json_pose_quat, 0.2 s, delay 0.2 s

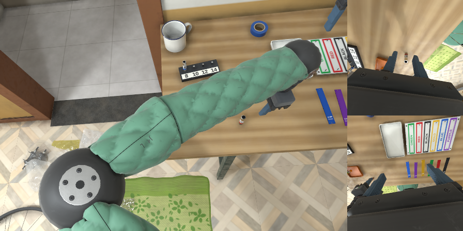R 867 -143 251, 0 0 -100, 0 -100 0, 110. L 757 91 91, -1 18 -98, -100 -4 0, 41. Camera 473 342 779, 40 1 -92, -17 -98 -8
{"right": {"position": [0.867, -0.143, 0.251], "rotation": [0.001, 1.000, 0.000, -0.001], "gripper": 0.110}, "left": {"position": [0.757, 0.091, 0.091], "rotation": [0.062, -0.717, 0.692, 0.064], "gripper": 0.041}}

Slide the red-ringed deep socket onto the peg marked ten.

{"left": {"position": [0.752, 0.107, 0.083], "rotation": [0.043, -0.718, 0.693, 0.043]}}
